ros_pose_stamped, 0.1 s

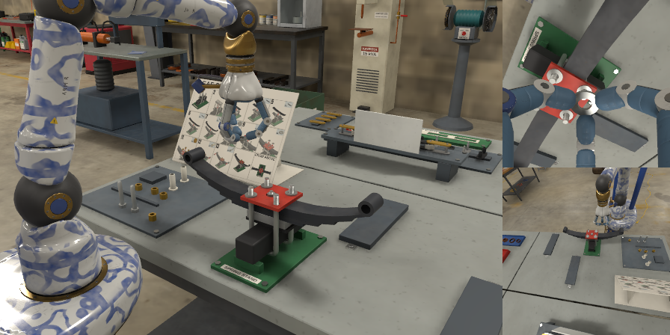R 436 -141 1121, -1 1 -100, 100 5 -1, 20, tips 0 -19 132, 15 9 133, -16 8 133. Base. Camera -306 -750 1441, 73 57 -38, 61 -79 -2
pose: {position: {x: 0.4356, y: -0.1408, z: 1.1211}, orientation: {x: -0.689, y: -0.725, z: 0.001, w: 0.005}}
gripper: {position: 0.0203}
thumb: {thumb_x: 0.0000, thumb_y: -0.0191, thumb_z: 0.1324}
index: {index_x: 0.0152, index_y: 0.0088, index_z: 0.1325}
middle: {middle_x: -0.0157, middle_y: 0.0085, middle_z: 0.1326}
base: {forward: 0.0000, left: 0.0000, turn_left: 0.000}

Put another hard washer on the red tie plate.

pose: {position: {x: 0.4204, y: -0.1942, z: 1.1272}, orientation: {x: -0.695, y: -0.719, z: 0.003, w: 0.003}}
gripper: {position: 0.0053}
thumb: {thumb_x: 0.0000, thumb_y: -0.0161, thumb_z: 0.1305}
index: {index_x: 0.0114, index_y: 0.0061, index_z: 0.1296}
middle: {middle_x: -0.0109, middle_y: 0.0059, middle_z: 0.1294}
